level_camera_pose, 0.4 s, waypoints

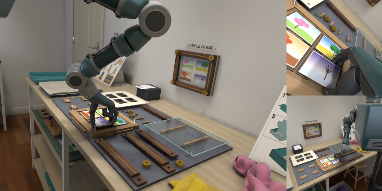R -130 349 783, 5 100 -4, 80 -1 60, 59, tips 15 10 124, 24 84 126, 6 84 126, -10 42 59, -21 41 53. Base. Camera 1188, 3 27 96, 100 -10 0
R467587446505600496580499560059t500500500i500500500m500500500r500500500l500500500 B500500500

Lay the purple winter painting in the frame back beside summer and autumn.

R467588446504600496580499560057t500501500i500501500m500499500r500500501
